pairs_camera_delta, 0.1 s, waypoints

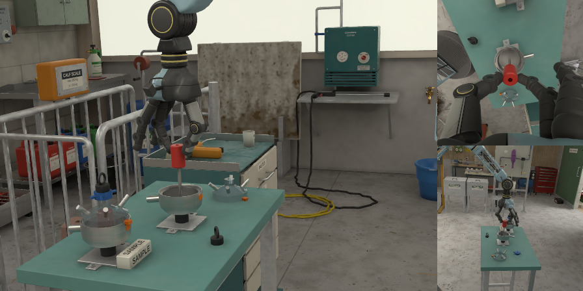R -92 -1 1260, 2 97 24, -82 -12 56, 25, tips 0 -26 175, 30 96 176, 0 23 178, -30 96 176. Camera 1302, -4 -97 -22

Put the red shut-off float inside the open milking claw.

position x=+1 y=+41 z=+10 rotation rx=-0.7 ry=-0.3 rz=-0.7 grip=-14 thumb thumb_x=+0 thumb_y=+9 thumb_z=-3 index index_x=+0 index_y=+0 index_z=+0 middle middle_x=+0 middle_y=-13 middle_z=-4 ring ring_x=+0 ring_y=+0 ring_z=+0
